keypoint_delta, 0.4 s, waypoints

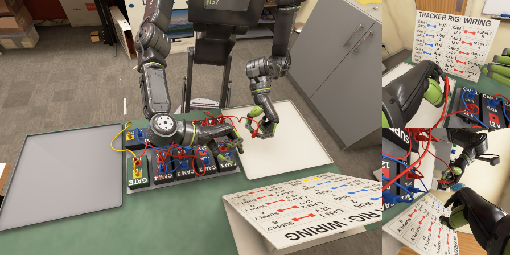R 148 456 222, 70 48 -52, 66 -15 74, 13, tips 15 27 124, 15 67 125, 6 43 74, -10 41 66, -22 39 59. L 232 496 312, -39 75 -53, -76 7 65, 2, tips 17 -34 107, 18 -57 108, 6 -46 63, -10 -43 56, -22 -42 51. Base. Camera 625, 4 82 56, 100 -5 0

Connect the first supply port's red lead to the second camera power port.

R500500500503499504497501497t500500500i500500500m500500500r500500500l500500500 L407504476504499497497500503t501492496i501508495m500500500r500500500l500500500 B500500500
